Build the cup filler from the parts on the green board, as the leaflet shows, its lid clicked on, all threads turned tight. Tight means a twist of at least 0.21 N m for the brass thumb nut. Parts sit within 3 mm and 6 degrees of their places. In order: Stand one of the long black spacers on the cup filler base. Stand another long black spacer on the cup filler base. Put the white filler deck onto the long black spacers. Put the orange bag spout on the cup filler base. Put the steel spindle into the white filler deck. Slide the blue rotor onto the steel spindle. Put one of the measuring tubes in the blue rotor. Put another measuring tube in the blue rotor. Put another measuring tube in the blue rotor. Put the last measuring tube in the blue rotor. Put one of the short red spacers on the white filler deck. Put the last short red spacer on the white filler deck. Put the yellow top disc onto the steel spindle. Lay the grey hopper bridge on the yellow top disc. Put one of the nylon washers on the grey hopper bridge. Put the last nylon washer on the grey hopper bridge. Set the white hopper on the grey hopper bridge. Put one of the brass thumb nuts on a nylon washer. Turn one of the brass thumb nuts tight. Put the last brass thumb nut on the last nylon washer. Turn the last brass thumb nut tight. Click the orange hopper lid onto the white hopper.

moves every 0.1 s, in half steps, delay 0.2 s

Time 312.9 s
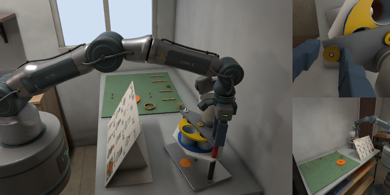C529 R563626409500600501500499600039e468543414

R486496497498424502500
R486498497500422500500
R488498493500422500500
R489496492500424500500
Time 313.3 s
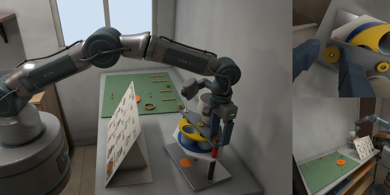C529 R560626408500600500447500585039e467540413

R490496493500424500500
R491498492498424501500
R492498490497422499500
R494496489499422498500
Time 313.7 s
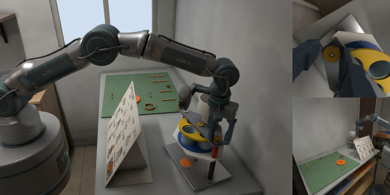C529 R559626406500600501410499543039e466539412

R495496489500424500500
R497498488498424500500
R501500490498424500500
R502496492500422500500
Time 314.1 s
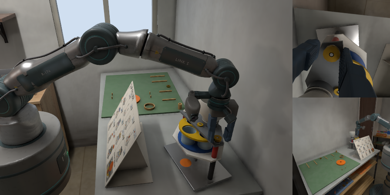C529 R558626404499600501401499488039e466538411

R503496492500422500500
R504496493499424497500
R505496494500422497500
R507496496500422500500
